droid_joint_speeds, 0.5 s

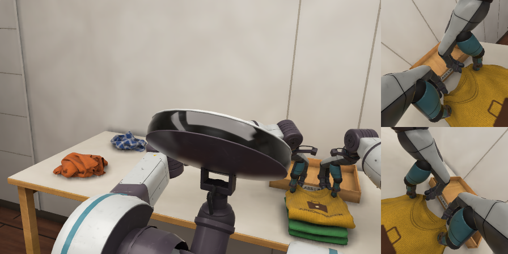R joints 126 37 -77 70 86 -69 -3, 960 -199 879, -8 -6 -99, 81 57 -10, 31, tips 21 32 153, 30 83 154, 6 83 154. L joints 129 16 -83 73 66 -75 46, 935 -75 877, -9 3 -100, -97 22 10, 30, tips 22 -32 153, 30 -83 155, 6 -83 155. Torso joints 238. Base. Camera -352 -177 1487, 88 38 -30, 40 -91 3

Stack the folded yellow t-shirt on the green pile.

[-0.02, -0.01, 0.04, -0.02, -0.03, 0.11, 0.00, 0.75, 0.000, 0.002, 0.000, 0.000, 0.000, 0.000, 0.000, 0.000, 0.000, -0.01, 0.02, 0.00, 0.02, -0.11, 0.09, 0.05, 0.75, 0.000, 0.000, 0.000, 0.000, 0.000, 0.000, 0.000, 0.000, 0.000, 0.000, 0.000, 0.000, 0.000]
